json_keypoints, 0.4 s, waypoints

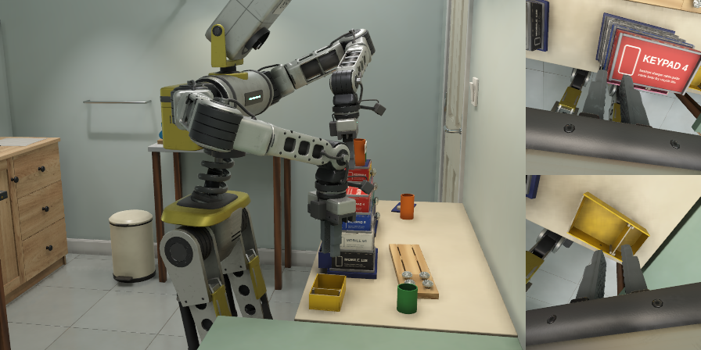R 384 -234 120, 0 0 -100, 80 -60 0, 20. L 353 57 250, 10 1 -100, 19 -98 1, 17. Base. Camera 733 -1475 577, -37 90 -22, 93 37 -2
{"right": {"points": [383.9, -233.6, 239.8, 367.9, -221.5, 119.8, 399.7, -245.7, 119.8]}, "left": {"points": [342.0, 56.0, 369.5, 356.9, 39.1, 250.2, 349.9, 75.2, 249.9]}, "base": [0.0, 0.0, 0.000]}

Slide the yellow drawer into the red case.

{"right": {"points": [363.0, -252.5, 229.3, 343.5, -248.4, 109.3, 382.7, -256.3, 109.3]}, "left": {"points": [341.8, 55.8, 369.3, 356.8, 39.0, 250.0, 349.9, 75.1, 249.7]}}
